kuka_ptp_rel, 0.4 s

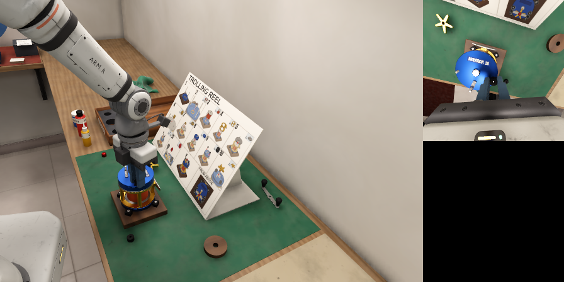R joints -38 11 131 0 37 2, 351 231 933, 0 0 -100, 59 -81 0, 17. Torso joints 471. Base. Camera 365 -365 1450, 23 80 -55, 97 -23 7

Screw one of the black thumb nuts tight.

PTP_REL {A1 -0.10, A2 0.01, A3 0.00, A4 -0.12, A5 0.00, A6 48.10}
GRIP(0.5)
